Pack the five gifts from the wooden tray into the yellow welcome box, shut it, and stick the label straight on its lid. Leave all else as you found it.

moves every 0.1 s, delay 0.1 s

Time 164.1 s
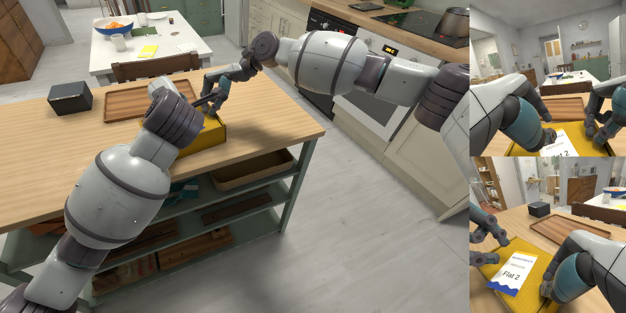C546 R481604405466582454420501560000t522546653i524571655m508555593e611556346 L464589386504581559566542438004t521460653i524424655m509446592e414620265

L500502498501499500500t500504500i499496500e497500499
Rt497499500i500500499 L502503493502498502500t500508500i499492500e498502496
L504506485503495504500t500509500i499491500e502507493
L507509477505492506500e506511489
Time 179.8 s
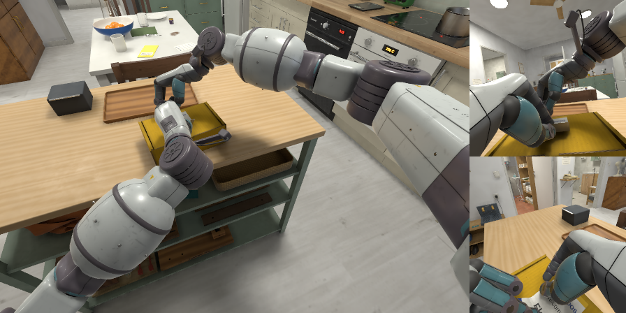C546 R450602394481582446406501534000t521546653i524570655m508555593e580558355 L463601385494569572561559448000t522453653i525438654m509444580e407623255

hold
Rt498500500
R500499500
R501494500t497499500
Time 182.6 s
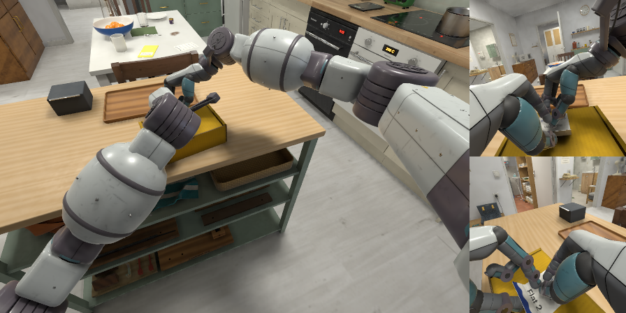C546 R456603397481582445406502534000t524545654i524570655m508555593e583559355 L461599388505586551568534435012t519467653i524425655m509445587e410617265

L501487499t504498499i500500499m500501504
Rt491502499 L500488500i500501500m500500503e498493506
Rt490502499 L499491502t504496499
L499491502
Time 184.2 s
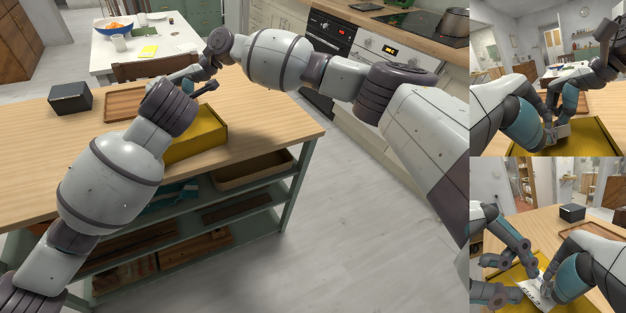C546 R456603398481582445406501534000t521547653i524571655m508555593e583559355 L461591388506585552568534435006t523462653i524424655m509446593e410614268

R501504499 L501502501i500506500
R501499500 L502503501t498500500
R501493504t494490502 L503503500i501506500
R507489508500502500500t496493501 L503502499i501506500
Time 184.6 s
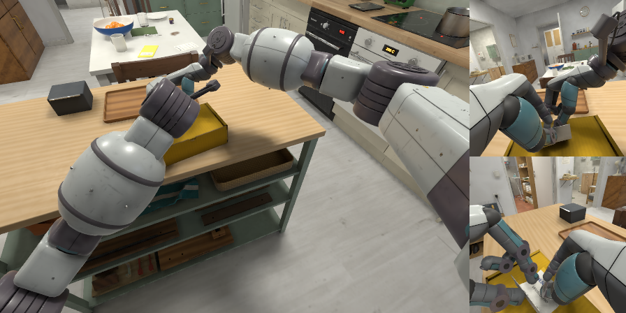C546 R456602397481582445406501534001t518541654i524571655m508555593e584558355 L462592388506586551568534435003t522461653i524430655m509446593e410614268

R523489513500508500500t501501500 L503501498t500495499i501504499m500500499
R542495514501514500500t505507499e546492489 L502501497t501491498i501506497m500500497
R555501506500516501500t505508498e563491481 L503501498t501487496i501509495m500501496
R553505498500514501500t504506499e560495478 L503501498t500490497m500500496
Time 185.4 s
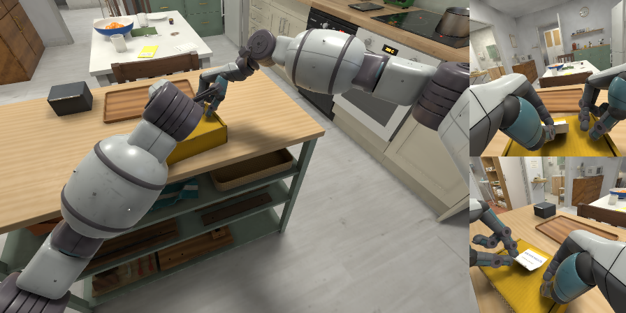C546 R479603402468582453418500557000t521546653i524570655m508555593e610555346 L463593387506585552568534435000t522454652i525437653m509446586e411615268

R500506500 Lm500500496
R500506499 Lt500497499i500504499m500500496
Lt501495499i501504499m500499497
Rt497498500 Lm500499498
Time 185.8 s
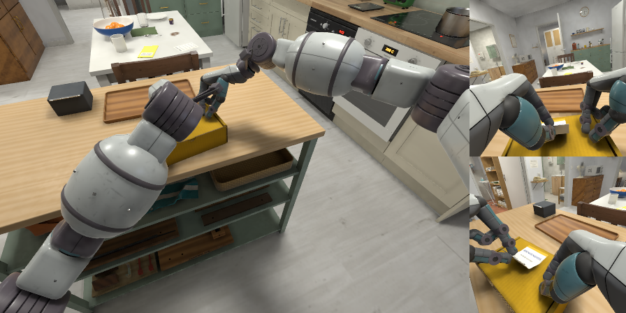C546 R480604402468582452418501557000t524547653i524571655m508555593e610556346 L463593387506585552568534435000t522454652i525437654m509446580e411615268

Rt496498500 Lt501494499i501505499
Li501506498m500499499
L500501500501500500500t501493498i501507498
Rt495498500 L501503498503500502500t501492498
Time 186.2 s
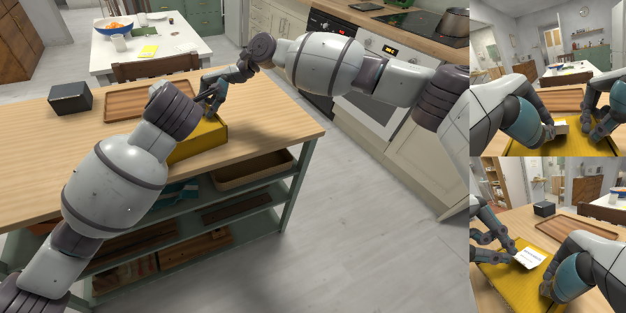C546 R480604402468582452418501557000t523547653i524570655m508555593e610556346 L463593387506585552568534435000t522454653i526438654m509444579e411615268

Ri500501501 L502506496506500504500
Rt494498500 L504509494509500505500t501491498i501508497e493508486
L505511493511500506500t501490498i501509497e492510483
Rt494498500 L505512493512500507500t501490497e493511481
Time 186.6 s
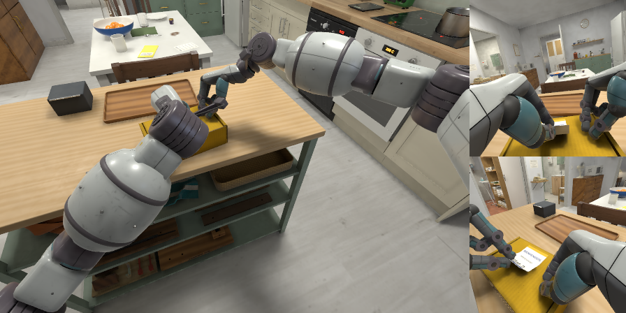C546 R480604402468582452418501557000t523546653i525570655m508555593e610556346 L464594385502581558566543439000t522454653i526438654m509444579e409617264

Rt494497500 L504512494512500507500t502489497i502511496e495511481
Rt493497500 L503511496510500505500t502488496i502512496e496509484
L502510498508500504500t502487496
Ri499502500 L501506500
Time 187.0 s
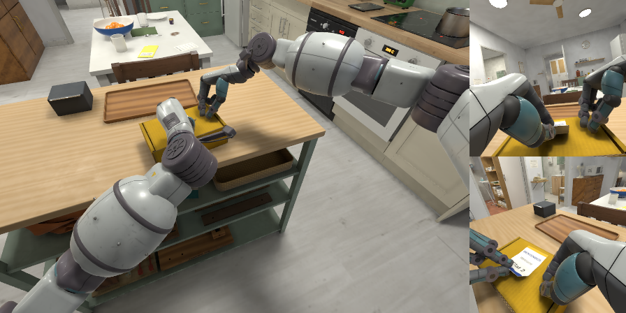C546 R480604402468582452418501557000t522546653i525570655m508555593e610556346 L465599383494570572561559448000t522454653i526439654m509444579e407622257

L500503500502500501500
hold
Rt493497501 L500502501
hold
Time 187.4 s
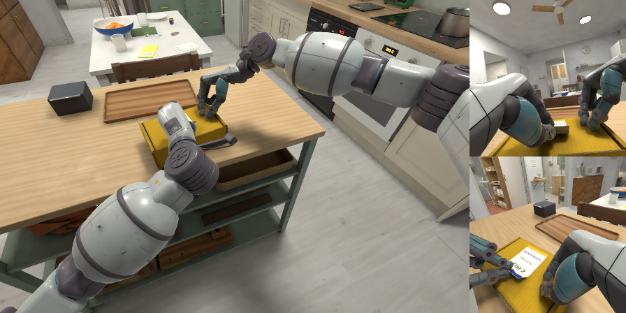C546 R479604402468582452418501557000t522546653i524571655m508555593e610556346 L465600383492567574560562450000t521454653i526439654m509444579e407623255

hold
Ri500499500 L499501501500502500500
Rt492496500 L498501500500503500500
L497501499500504500500
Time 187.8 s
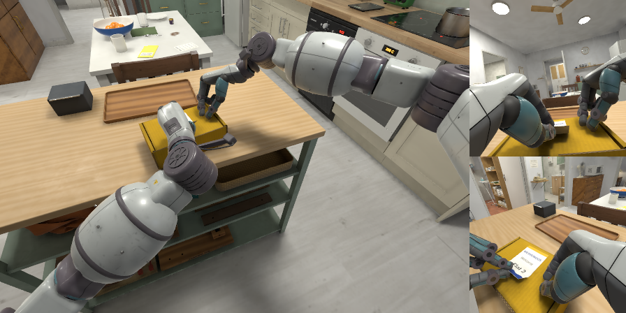C546 R479604402468582452418501557000t522547653i524571655m508555593e610556346 L465600383494567574559562449000t521454653i526439654m509444579e406623255

L498501499500504500500
Rt492496500
L500501501
hold
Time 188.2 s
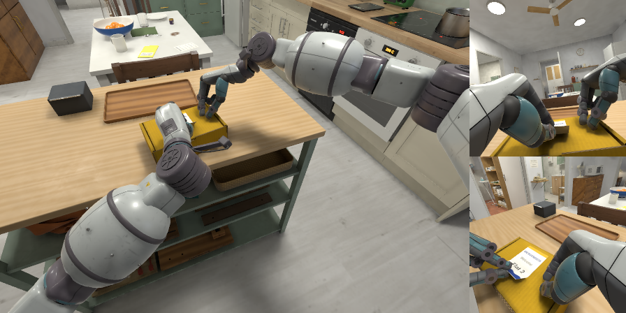C546 R479604402468582452418501557000t522546653i524571655m508555593e610556347 L465600382497567574557562447000t521454653i526439654m509444579e403622253

hold
R500501501
R498496500500498500500
R486492497500493500500t493496501 L500500501
R472490494500488500500
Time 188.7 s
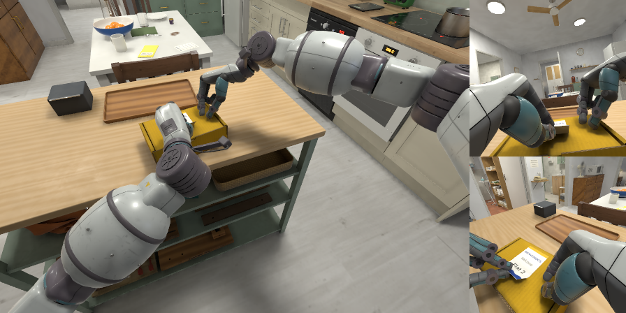C546 R479603402468582452417501556000t517544653i524571655m508555593e610556346 L465600382497567574557562446000t521454653i526439654m509444579e403622252

R461494491500485500500t505502500e457501517
R459501490500484500500t507503500e454502516 Lt503486495i502510496
R469506492500488500500
R484508495500493500500t503502500
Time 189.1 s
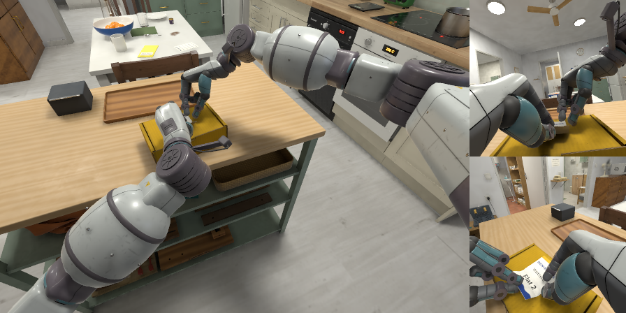C546 R468601399477582447409501541000t517543654i524570655m508555593e594557352 L465600382497567574557562447000t521454653i526439654m509444579e403622252

R496508498
R499508499501499500500
R500506500
Rt499500499
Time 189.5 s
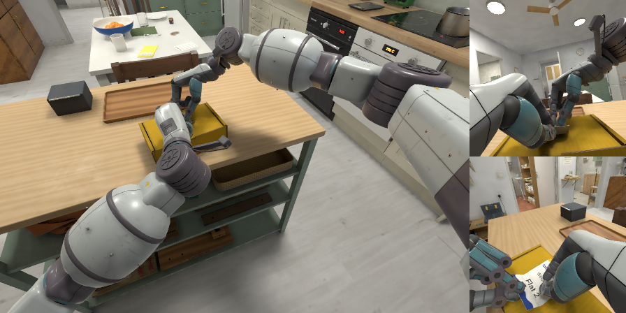C546 R462603397482582445405500532000t522546654i524570655m508555593e588559353 L464600382497567574557562446000t522455653i526441653m509444579e403622252

R500500499 Li501508497
R499495499i500501500
R492493496
R486494493
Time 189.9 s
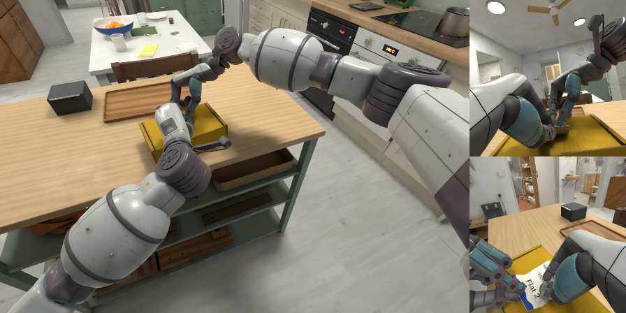C546 R462603396482582446405501532000t522546653i524570655m508555593e588558353 L465600382497567574557562446000t522455653i526440654m509444579e403622252

R486501493
R491506496
R496509498
R499509500
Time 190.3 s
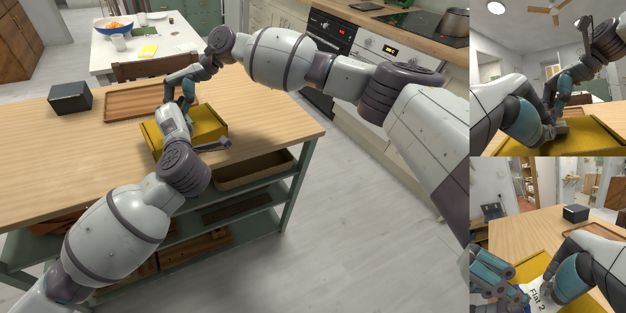C546 R457602394482582446405501532000t521546653i524571655m508555593e586559354 L465599382497567574557562447000t522455653i526440654m509444579e404622252

Re500499500 Lt504485495i501508497
hold
R500499499
R499494498t498500501
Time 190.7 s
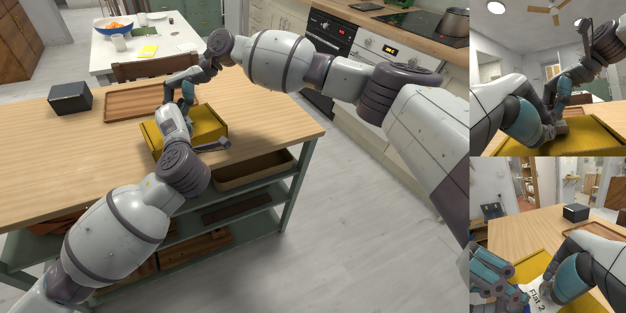C546 R456603394482582446405501532000t523546653i524571655m508555593e585559354 L464600382497567574557562447000t522455653i526440654m509444579e403622252

R491492495t498500501
R484494492t499500500
R485501492t500501500
R491506496
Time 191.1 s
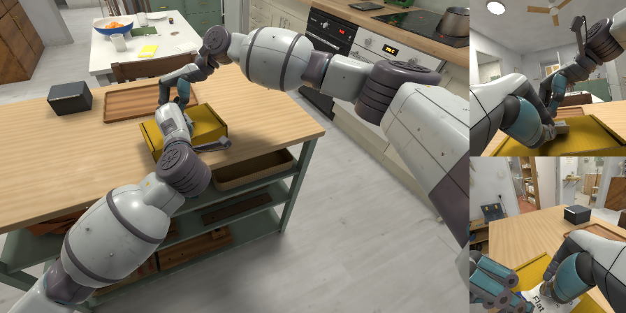C546 R454601393482582446405501532000t521545654i524571655m508555593e583558355 L465600382497567574557562446000t522455653i526440654m509444579e403622252

R497509498
R499509500
R500507500
R500505499t499499499
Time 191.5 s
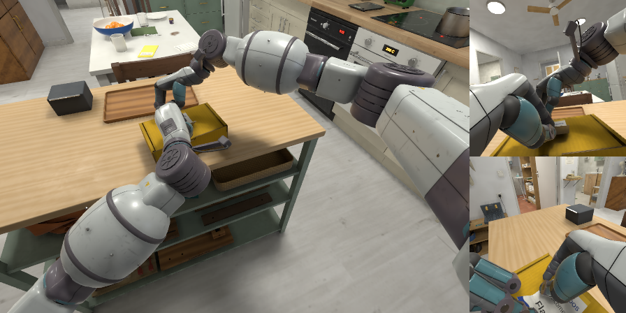C546 R451603391482582446405501532000t523547654i524571655m508555593e582559355 L464600382497567574557562446000t522455653i526440654m509444579e403622252

R500499499t498499499
R498494501e500494501
R494492510t498499500e489493504
R490493519e479496505
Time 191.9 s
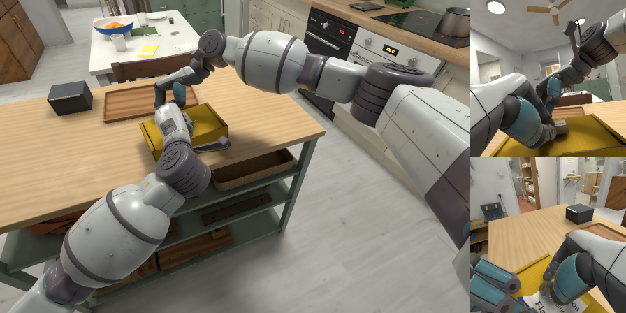C546 R451603391482582445405501532000t522546653i524571655m508555593e582559355 L465600382497567574557562446000t522455653i526440654m509444579e403622252

R490501518e480500503
R493506512
R498509505t501500500
R500508501
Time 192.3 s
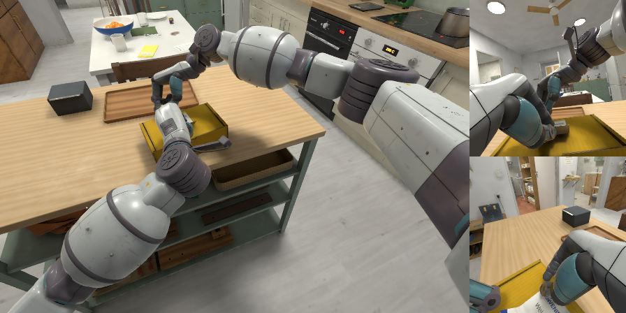C546 R447602398482582445405501532000t521545653i524571655m508555593e575558356 L465600382497567574557562446000t522455653i526440654m509444579e404622252

R501506500
R500504499t499500501
R500499498t498499501
R503494500t497499501
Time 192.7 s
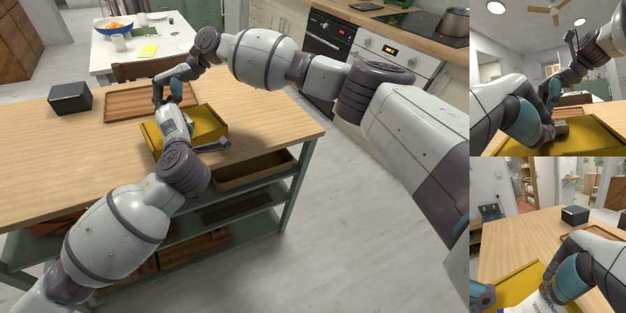C546 R447604398482582446405501532000t523546653i524571655m508555593e574559356 L464600382497567574557562446000t522455653i526440654m509444579e403622252

R517492509
R530494518
R528501517t501500500e512498499
R517507510
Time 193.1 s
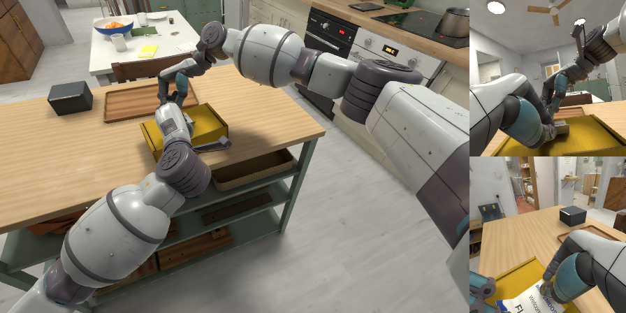C546 R453601402482582446405501532000t521545654i524571655m508555593e578558356 L465600382497567574557562446000t522455653i526440654m509444579e404622252

R506509504 Lt505484495i501507497
R501508501
R500506500
R500505499t498501499
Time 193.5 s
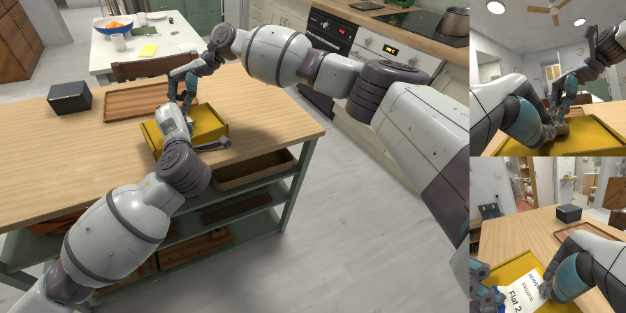C546 R458603404482582446405500532000t523545654i524571655m508555593e579558355 L465599382497567574557562446000t522455653i526440654m509444579e403622252

R499500499
R497494498t497500499
R490492495t497500500
R484494492t499500500
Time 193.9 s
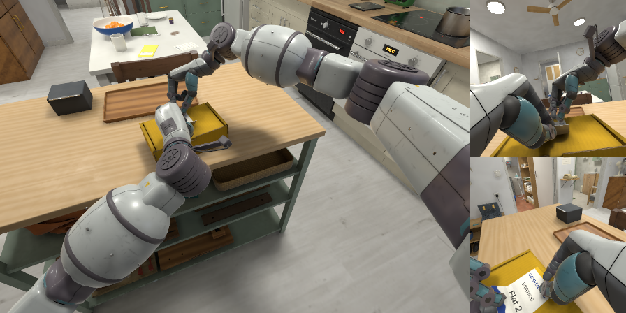C546 R457602404482582446405501532000t521546653i524571655m508555593e579558355 L465599382497567574557562446000t522455653i526440654m509444579e403622252

R485501492t501500500
R491506496t501500500
R497509499
R499509500e499501500
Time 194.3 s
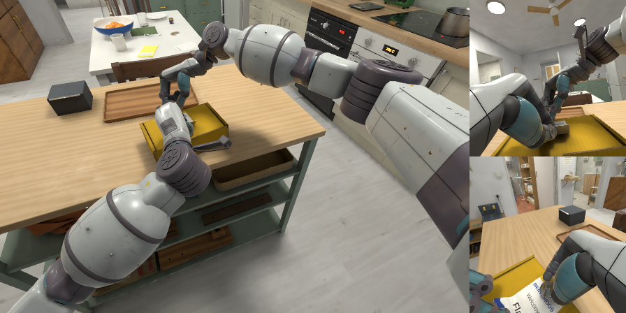C546 R452602402482582446405501532000t521546653i524571655m508555593e577558356 L465599382497567574557562446000t523455653i526440654m509444579e404622252

R500506500
hold
hold
Rt498499501 L499500501t503488496i501505498
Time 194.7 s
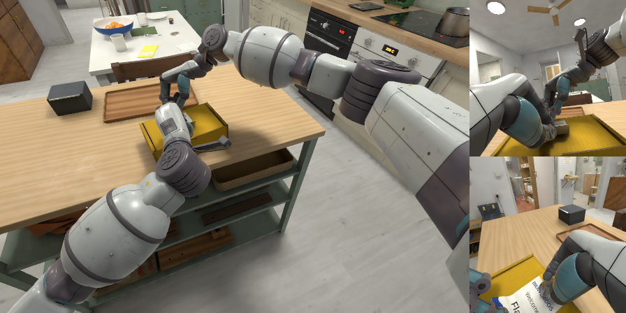C546 R452603402482582446405501532000t523547653i524571655m508555593e576558356 L465599382497567574557562447000t523455653i526440654m509444579e403622252

Rt497498501 L499499502t501496499i500501500
Lt500501500i500499500
Rt496498500 L498499502
Li500499500
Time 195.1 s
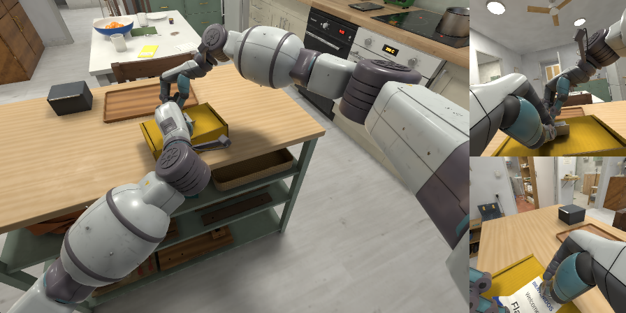C546 R452603402482582446405501532000t523547653i524571655m508555593e576558356 L464599382497567574557562446000t522456653i526439654m509444579e403622253

Rt496497500 L498500501499500499500t501500500i499497501
L499501501494500497500t500502500i499494502e500495505
Rt496497501 L499501502490500495500t500505499i498484503m500501504
L499502502486500492500t499509499i498481502m500502508
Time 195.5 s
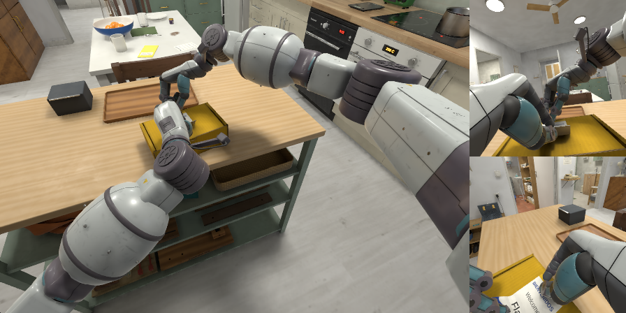C546 R452603402482582446405501532000t522546653i524571655m508555593e576558356 L464599383498569572558559444000t523458654i525438654m509444579e403621254

Rt496497501 L499503501484500491500t499508499i498486501m500502509e506493515
Rt495497501 L499502501483500491500t499506500i500496498m500500509
L500502500483500491500t499503500
L500503500483500490500i500502499m500500503e508493517
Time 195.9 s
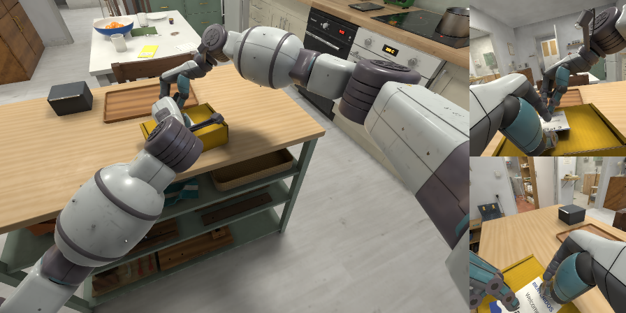C546 R452603402482582446405501532000t523546654i524571655m508555593e576558356 L464601383507583556564539434011t522466653i524422656m509446589e405619259

L500502500484500491500m500500502
Rt494497500 L501500498490500494500t499502501
L501500498496500498500t500497501
Lt500495500
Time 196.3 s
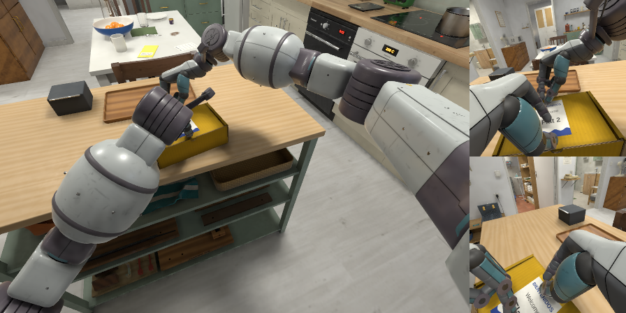C546 R452603402482582446405501532000t522546654i524571655m508555593e576558356 L465602381518590538568517428012t521468653i524424655m509446592e409616265

Rt494497500 Lt500495500
Lt500496500
L500501501t500496500
Rt494497500 L500501500
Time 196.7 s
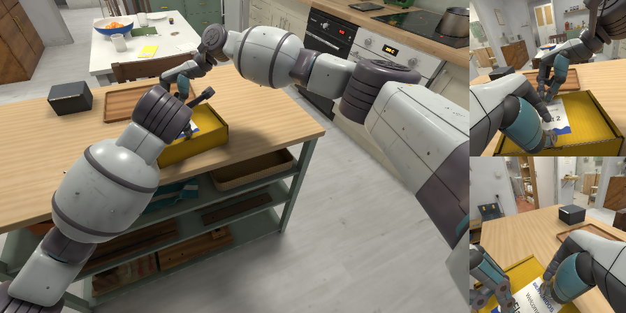C546 R452603402482582446405501532000t522546653i524571655m508555593e576558356 L465602381518591538568516428007t521462653i524424655m509446593e409616265

R500501500 L502499497
R501495499 L504496493
R502491493t495497500 L509497483505500503500
R504491486t500499500 L514499473510500506500e494510483
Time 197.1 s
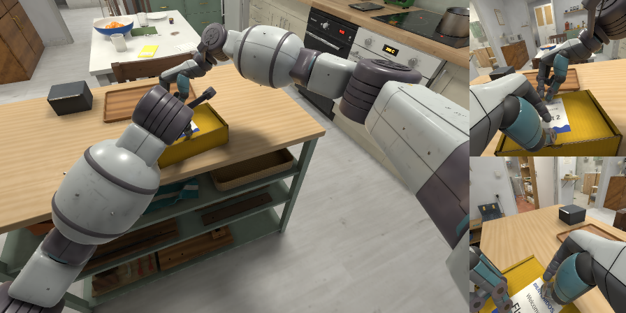C546 R452602401482582445405501532000t518544653i524571655m508555593e576558356 L466601379518591538568516428004t521460653i524424655m509446593e409616265

R508493476t504502500 L517503467513500508500e492513477
R510496469t505502500 L516506468514500508500e493514474
R512501466 L513512475515500508500e493514472
R512506468499500500500t502501500 L509518483515500509500e492513472
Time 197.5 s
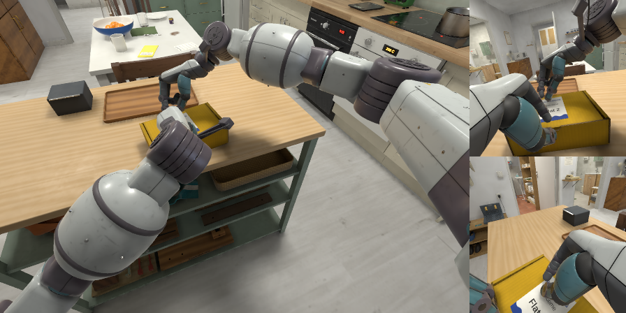C546 R455599393482582446405501532000t520545653i524571655m508555593e585557355 L472602368509584553565535433004t521460653i524424655m509446593e407622256

R510509476 L504524491515500509500e492512472
R506510485 L501528497515500508500e492511473
R502510493 L499528500514500508500
R500510498 L498526500512500507500
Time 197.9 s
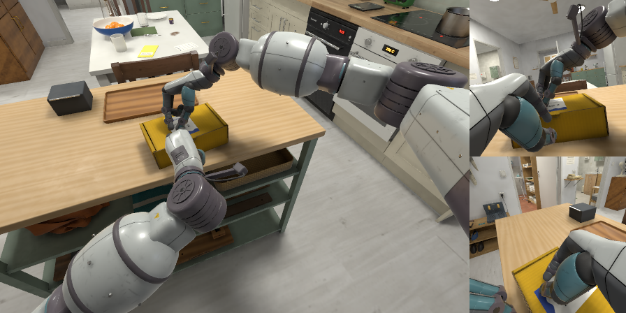C546 R459602382482582446406501533000t521545653i524571655m508555593e594558352 L474609364499571570559557443004t521460653i524424655m509446593e403627245

R500506500 L498519501509500505500
R500504500 L500513500506501503500
R500499500t498500500 L500506501
R501493500 L500502501501500501500
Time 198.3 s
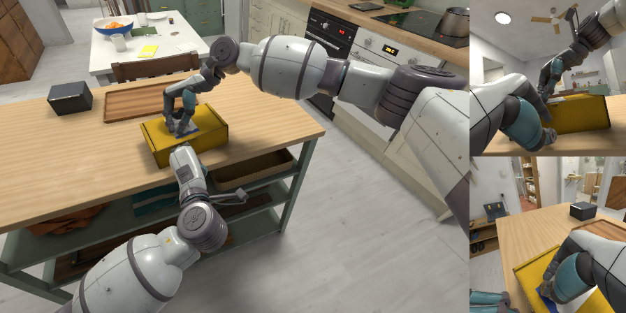C546 R459604382482582446405501533000t523546653i524571655m508555593e594559352 L473617364494561579554569452004t521460653i524424655m509446593e402629238

R508491504t498499500
R514494508 L500500500500500500500
R513501508e507498498
R508506505
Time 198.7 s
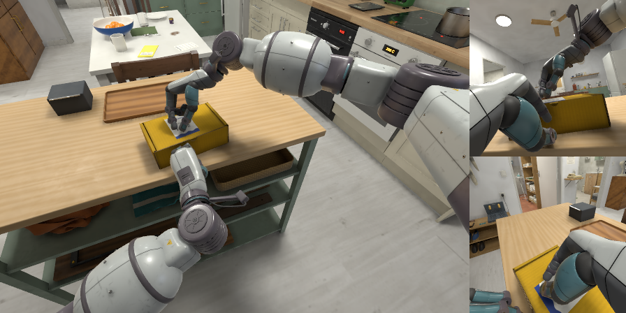C546 R462601383482582446405501532000t521545653i524571655m508555593e596558351 L473617364493560580554570452004t521460653i524424655m509446593e403630238

R503509502t501500500
R500509501
R499506500
Rt499501500
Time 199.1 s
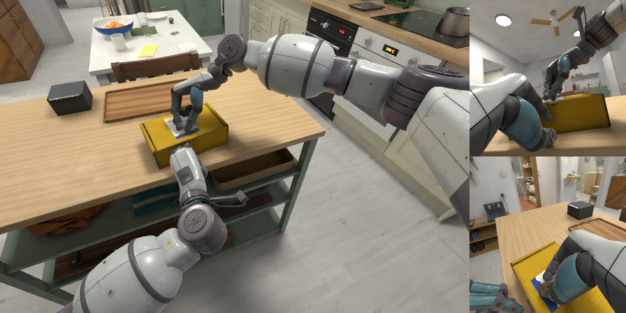C546 R464604385482582445405501532000t522545653i524571655m508555593e597559351 L473617364493560580554570452004t521460653i524424655m509446593e403630238

R499499499t498501500 L500501500
R500493500
R507492505
R515494509
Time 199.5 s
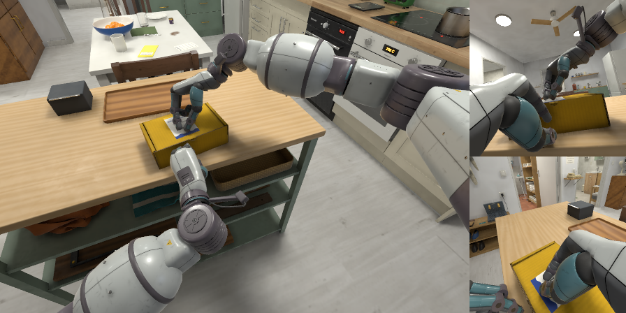C546 R464603384482582445405501532000t521546653i524571655m508555593e597558351 L473618364493560580554569452004t521460653i524424655m509446593e403630237

R515501508
R509506505
R503509502e502500499
R500508501
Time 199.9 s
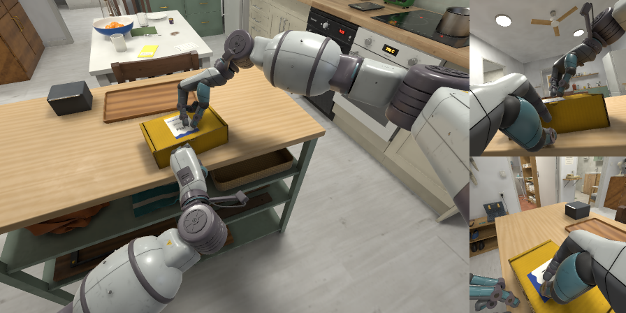C546 R469602388482582445405501532000t521546653i524571655m508555593e599559350 L473617364493560580554570452004t521460653i524424655m509446593e402630238

R500505501
R500505500t499500500
hold
Rt498499500
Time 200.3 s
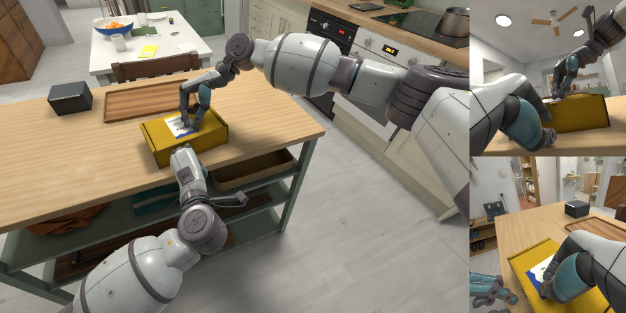C546 R469604388482582445405501532000t523547653i524571655m508555593e599558350 L473617364493560580554570452004t521460653i524424655m509446593e402630238

hold
Rt497499500
R499503499t497497500i500502500
R499498499t497493500i499506500 L499500502
R500490500t497488500i499509500 L498500503
R503476502t498485500i499510500 L497500505e497496503
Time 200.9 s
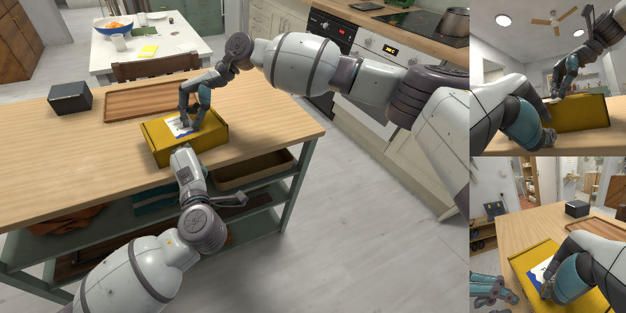C546 R469603388482582445405501532000t521544653i524573655m508555593e599558350 L473617364493560580554570452004t521460653i524424655m509446593e403630238

R508466503t501489500i499510500 L496500506
R520463509t501491500i498510500 L495499507
R531466515t501492500i498511500e516484496 L494500507
R540469520t501493500e518484495 L493500507
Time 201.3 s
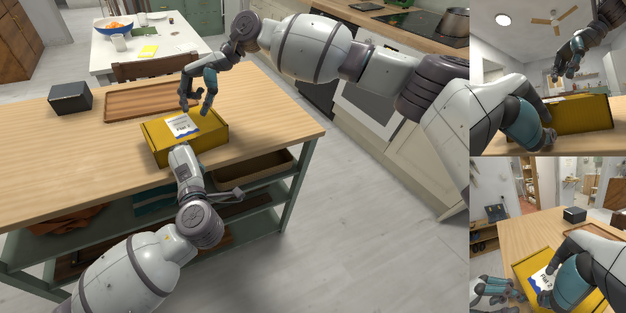C546 R475590391482582446405501533022t521528653i522587655m508555593e602554350 L471618367493560580554569452004t521460653i524425655m509446593e402628239

R542471520e518486494 L492501508
R541474520e516488494 L490501509
R537477518 L489501509i500497501
R528483514 L490500508
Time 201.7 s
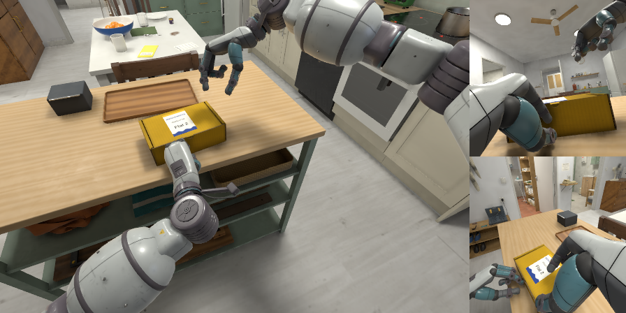C546 R492578399482582446406501533031t522523653i521593655m508555593e610547348 L468617370493560580554570452003t521460653i524426654m509446593e400627239

R517489509 L492500507i499497501
R508495504 L496500505i499497501
L498500502
hold
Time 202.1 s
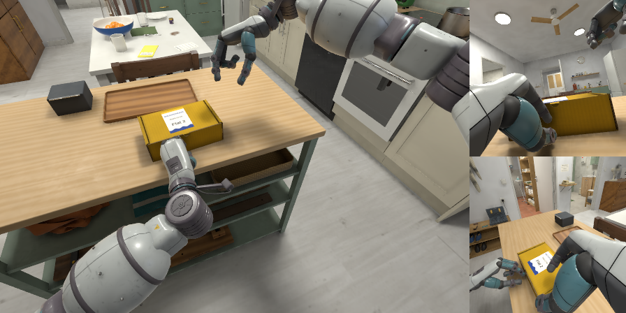C546 R499574402482582445405501532031t522523653i521593655m508555593e612546346 L465617373493560580554569452004t521460653i524425655m509446593e399626239

Li499497500
L501499499t500501500i499496500
L502496496t500504500i499492500e498498501
L503491490t500508500i498488500e496497499
L502482481499500499500t500510500i499490499e494497496
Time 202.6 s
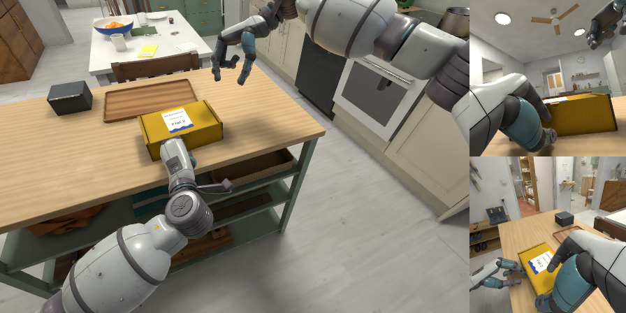C546 R499574402482582445405501532031t522523653i521593655m508555593e612546347 L465617372493560580554570452006t521460653i523423655m509446593e399626239

L500475475497500499500t500511500i499492499e492497495
L492468472495500498500t500511500i499493500e487493496
L485464473493500496500t500507500e483488497
L480461474492500495500e481485499
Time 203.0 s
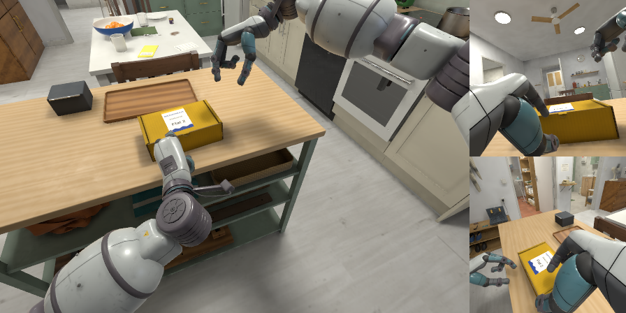C546 R499574402482582445405501532031t522523653i521593655m508555593e612546347 L466609364494562578554568450023t521472653i522411654m509446593e395624238

L479462474491500496500e482483501
L481465475491500496500e484483503
L483468478492500496500e486484505
L488477484494499497500e491488505
